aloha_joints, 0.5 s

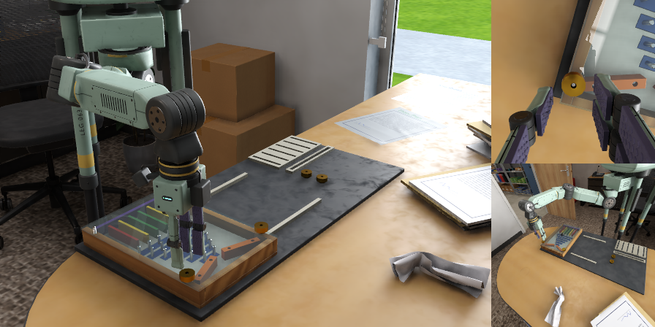R joints 24 110 -100 58 -68 93 158, 871 65 115, 0 0 -100, -82 58 0, 38. Torso joints 531. Base. Camera 1732 -3 668, -89 18 -42, 21 98 -1
[0.412, 1.915, -1.737, 1.011, -1.191, 1.617, 2.763, 0.32, 0.531, 0.000, 0.000, 0.000]

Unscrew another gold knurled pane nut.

[0.418, 1.897, -1.756, 1.038, -1.199, 1.581, 2.851, 0.32, 0.531, 0.000, 0.000, 0.000]
